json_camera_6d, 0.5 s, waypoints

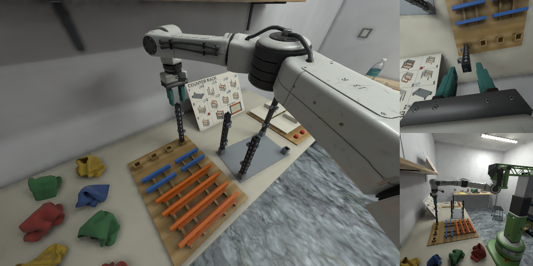R -100 -143 601, 0 73 68, -79 42 -45, 42. Base. Head -37 43. Camera 595, 0 -73 -68
{"arm": {"position": [-0.100, -0.143, 0.601], "rotation": [0.617, 0.537, -0.576, -0.787, 0.420, -0.452], "gripper": 0.042}, "base": [0.000, 0.000, 0.000], "head": [-0.650, 0.750]}

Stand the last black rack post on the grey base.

{"arm": {"position": [-0.100, -0.105, 0.637], "rotation": [0.617, 0.538, -0.574, -0.787, 0.425, -0.447], "gripper": 0.002}, "base": [0.000, 0.000, -0.001], "head": [-0.650, 0.747]}
